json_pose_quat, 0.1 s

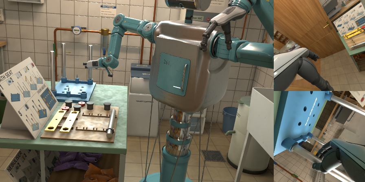R 195 -661 150, -39 -87 -29, 91 -41 0, 21, tips 15 29 125, 21 65 126, 4 65 125. L 354 360 474, 1 0 -100, -97 26 -1, 96, tips 15 12 123, 21 -106 124, 4 -106 125. Base. Camera 1172 852 610, -65 -69 -33, -74 66 8
{"right": {"position": [0.195, -0.661, 0.150], "rotation": [0.321, 0.675, 0.438, -0.500], "gripper": 0.021, "thumb": [0.015, 0.029, 0.125], "index": [0.021, 0.065, 0.126], "middle": [0.004, 0.065, 0.125]}, "left": {"position": [0.354, 0.360, 0.474], "rotation": [0.002, -0.609, 0.793, -0.002], "gripper": 0.096, "thumb": [0.015, 0.012, 0.123], "index": [0.021, -0.106, 0.124], "middle": [0.004, -0.106, 0.125]}, "base": [0.000, 0.000, 0.000]}

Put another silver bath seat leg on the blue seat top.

{"right": {"position": [0.195, -0.661, 0.149], "rotation": [0.320, 0.675, 0.439, -0.499], "gripper": 0.006, "thumb": [0.015, 0.030, 0.125], "index": [0.022, 0.063, 0.126], "middle": [0.004, 0.064, 0.126]}}
